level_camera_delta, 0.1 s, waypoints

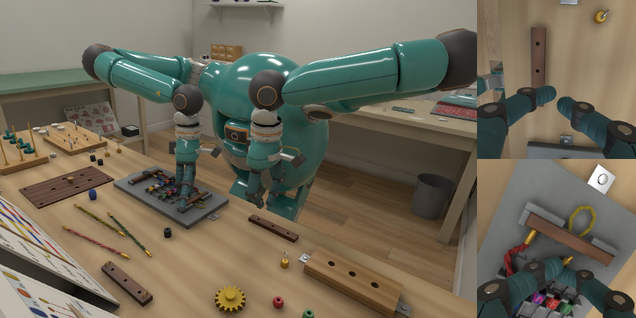R -112 401 657, -1 99 -11, -9 -11 -99, 39, tips 0 -2 141, 12 102 130, -12 6 144. L 66 341 540, 4 100 6, -61 7 -79, 48, tips 0 9 145, 12 -9 146, -12 -103 128. Base. Camera 434, 2 42 91, 100 -4 0

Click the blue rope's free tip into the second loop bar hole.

R504500507500464500486t500513491i500502498m500481489 L500500500500500500501t500500500i500500500m500500500 B500500500
